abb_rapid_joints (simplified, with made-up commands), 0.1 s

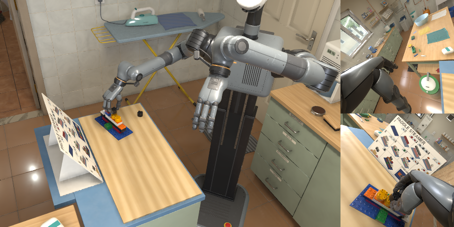R joints -52 28 35 123 48 -51 5, 223 -589 134, 0 1 -100, 89 -46 0, 23, tips 17 24 124, 25 64 125, 6 64 124, -14 43 56. L joints 104 40 -62 75 -107 91 -124, 592 -44 538, 0 0 -100, -100 0 0, 96, tips 17 13 122, 29 -106 123, 6 -107 125, -18 -107 121. Torso joints 830. Camera 1415 114 1191, -75 -25 -62, -35 93 5
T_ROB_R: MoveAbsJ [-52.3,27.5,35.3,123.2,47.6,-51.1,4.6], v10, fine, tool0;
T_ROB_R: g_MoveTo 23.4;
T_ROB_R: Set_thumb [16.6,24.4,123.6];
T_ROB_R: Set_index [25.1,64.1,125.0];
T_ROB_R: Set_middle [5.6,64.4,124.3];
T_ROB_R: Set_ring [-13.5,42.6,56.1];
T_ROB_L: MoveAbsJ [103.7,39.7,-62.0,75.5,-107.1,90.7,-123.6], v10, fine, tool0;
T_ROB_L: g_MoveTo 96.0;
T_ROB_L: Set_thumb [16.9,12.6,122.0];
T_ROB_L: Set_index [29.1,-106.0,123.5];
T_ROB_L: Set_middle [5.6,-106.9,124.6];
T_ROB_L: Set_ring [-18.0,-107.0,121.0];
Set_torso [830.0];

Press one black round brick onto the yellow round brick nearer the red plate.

T_ROB_R: MoveAbsJ [-52.2,27.7,35.1,122.7,48.0,-50.6,3.9], v30, fine, tool0;
T_ROB_R: g_MoveTo 8.1;
T_ROB_R: Set_thumb [19.4,47.2,117.3];
T_ROB_R: Set_index [24.1,51.2,121.0];
T_ROB_R: Set_middle [5.6,53.5,120.1];
T_ROB_R: Set_ring [-13.4,42.6,56.0];
